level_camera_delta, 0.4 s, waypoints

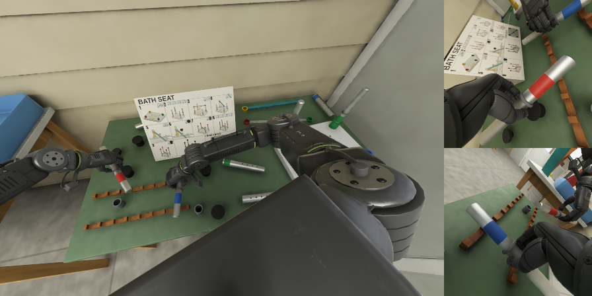R -176 590 218, 0 100 0, -98 0 -20, 19, tips 15 23 104, 16 55 105, 3 53 105, -10 52 102, -23 49 92. L -427 534 269, -18 98 9, -75 -7 -66, 19, tips 12 -24 104, 17 -55 105, 3 -55 105, -11 -55 103, -23 -50 92. Base. Camera 651, 0 82 57, 100 0 0

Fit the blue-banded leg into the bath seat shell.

R499470499500500500485t500527489i500484494m501492497r500497499l500501500 L500500500500500500485t500473489i499515495m501509496r501505499l500500500 B500500500
